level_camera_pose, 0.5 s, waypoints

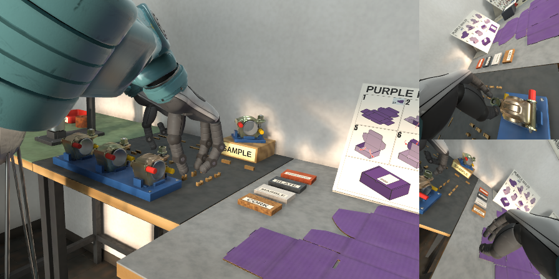R -18 188 548, 0 100 0, 82 -1 58, 16, tips 15 31 124, 21 62 125, 4 63 125. L -101 231 813, 0 100 0, -98 0 -21, 14, tips 15 -26 124, 15 -67 126, 7 -43 74. Base. Camera 335, 1 25 97, 100 -6 0
R496547387500600500582499558016t500500500i500500500m500500500 L475558453500600500402500479014t500500500i500500500m500500500 B500500500

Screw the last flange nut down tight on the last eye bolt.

R496547387500600501582499558017 L475559453500600500445500416014i501500500
